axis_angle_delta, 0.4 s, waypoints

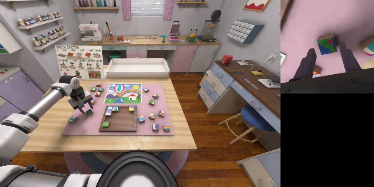R 646 311 57, 0 0 -100, -69 73 0, 46. Base. Camera 251 -5 579, 70 -5 -71, -7 -100 0

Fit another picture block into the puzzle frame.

position: 0.0 0.0 -2.0; rotation: -0.07 0.03 -1.00 0.3
base: 0.0 0.0 0.0
